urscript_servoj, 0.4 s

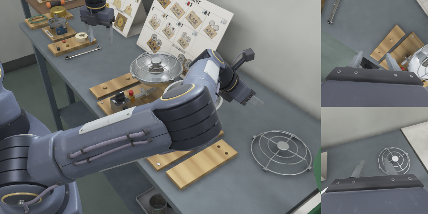R joints 27 55 49 86 68 -51 78, 695 -225 152, 72 -16 -67, -21 -98 0, 54. L joints 31 30 32 90 -39 69 -133, 488 318 164, 0 1 -100, 55 -83 -1, 68. Torso joints 568. Base. Camera 39 -691 765, 44 62 -65, 81 -58 -1
servoj([0.4652, 0.9566, 0.8581, 1.5085, 1.1793, -0.8977, 1.3623]) # right
rq_move(129) # right
servoj([0.5459, 0.5199, 0.5653, 1.5697, -0.6813, 1.1983, -2.3174]) # left
rq_move(98) # left
set_torso([0.568])
set_base([0.000, 0.000, 0.0000])

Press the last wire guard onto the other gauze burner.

servoj([0.4845, 1.0896, 0.7924, 1.3122, 1.0964, -0.9807, 1.4967]) # right
servoj([0.5463, 0.5222, 0.5641, 1.5717, -0.6831, 1.1947, -2.3161]) # left
set_torso([0.570])
set_base([0.000, 0.000, -0.0002])
